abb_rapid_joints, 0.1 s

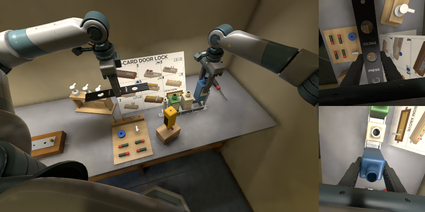R joints 87 14 -88 75 -94 90 -62, 690 -30 176, 0 0 -100, 83 55 0, 52. L joints 85 65 -76 126 93 -99 5, 475 338 240, 0 0 -100, 83 56 0, 45. Torso joints 766. Base. Camera 129 26 664, 59 20 -78, 31 -95 0
T_ROB_R: MoveAbsJ [86.8,13.9,-88.0,75.1,-93.6,90.1,-62.3], vmax, fine, tool0;
T_ROB_R: g_MoveTo 52.0;
T_ROB_L: MoveAbsJ [84.9,64.6,-76.4,126.0,93.4,-98.7,5.4], vmax, fine, tool0;
T_ROB_L: g_MoveTo 45.1;
Set_torso [765.8];
Set_base [0.0,0.0,0.0];

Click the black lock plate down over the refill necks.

T_ROB_R: MoveAbsJ [84.5,13.8,-89.1,74.8,-95.4,87.8,-62.4], vmax, fine, tool0;
T_ROB_R: g_MoveTo 41.9;
T_ROB_L: MoveAbsJ [84.9,64.6,-76.4,126.1,93.4,-98.7,5.4], vmax, fine, tool0;
T_ROB_L: g_MoveTo 34.9;
Set_base [0.0,-0.1,0.0];
